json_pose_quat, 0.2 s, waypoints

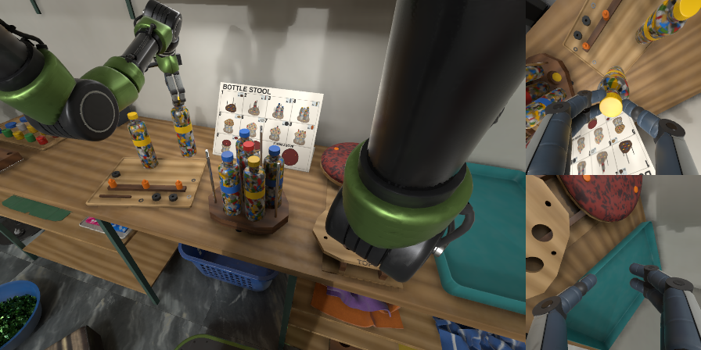R 530 -482 217, 52 -30 -80, 69 -40 60, 45, tips 0 -32 146, 12 30 147, -12 30 147. L 642 283 288, -1 -2 -100, 69 72 -2, 20, tips 0 18 143, 12 -18 146, -12 -20 146. Base. Camera -35 -180 604, 74 18 -64, 24 -97 0
{"right": {"position": [0.530, -0.482, 0.217], "rotation": [0.275, 0.820, 0.476, 0.160], "gripper": 0.045, "thumb": [0.000, -0.032, 0.146], "index": [0.012, 0.030, 0.147], "middle": [-0.012, 0.030, 0.147]}, "left": {"position": [0.642, 0.283, 0.288], "rotation": [0.000, 0.373, 0.928, -0.010], "gripper": 0.020, "thumb": [0.000, 0.018, 0.143], "index": [0.012, -0.018, 0.146], "middle": [-0.012, -0.020, 0.146]}, "base": [0.000, 0.000, 0.000]}

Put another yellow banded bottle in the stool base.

{"right": {"rotation": [0.279, 0.816, 0.480, 0.160], "index": [0.012, 0.031, 0.147], "middle": [-0.012, 0.031, 0.147]}, "left": {"position": [0.643, 0.283, 0.291], "rotation": [0.000, 0.373, 0.928, -0.011], "gripper": 0.005, "thumb": [0.000, -0.010, 0.129], "index": [0.012, 0.006, 0.136], "middle": [-0.012, 0.007, 0.134]}}
